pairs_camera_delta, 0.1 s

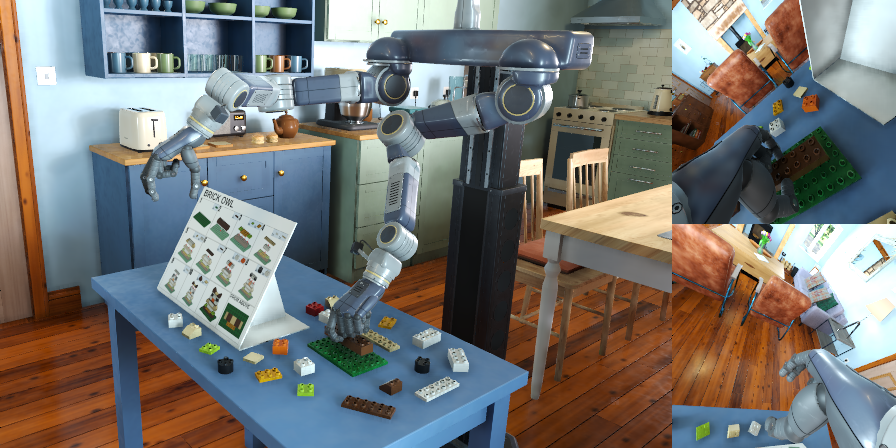R -330 -63 1248, -3 96 28, -96 5 -29, 60, tips 15 10 124, 24 84 125, 6 84 125, -10 40 67, -21 39 60. L 26 249 1310, -3 96 28, 79 -15 59, 16, tips 17 -25 107, 17 -67 109, 6 -45 63, -10 -43 56, -22 -42 51. Base. Camera 641, 3 -96 -28

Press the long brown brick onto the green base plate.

R: position x=+0 y=+0 z=+0 rotation rx=+0.1 ry=+0.0 rz=+0.0 grip=+1 thumb thumb_x=+0 thumb_y=+0 thumb_z=+0 index index_x=+0 index_y=+1 index_z=+0 middle middle_x=+0 middle_y=+0 middle_z=+0 little little_x=+0 little_y=+0 little_z=+0 | L: position x=+0 y=+4 z=+1 rotation rx=+0.3 ry=+0.2 rz=+0.1 grip=-15 thumb thumb_x=+0 thumb_y=-10 thumb_z=-5 index index_x=+2 index_y=+12 index_z=-5 middle middle_x=+0 middle_y=+0 middle_z=+0 ring ring_x=+0 ring_y=+0 ring_z=+0 little little_x=+0 little_y=+0 little_z=+0 | base forward=+0 left=+0 turn_left=+0.0
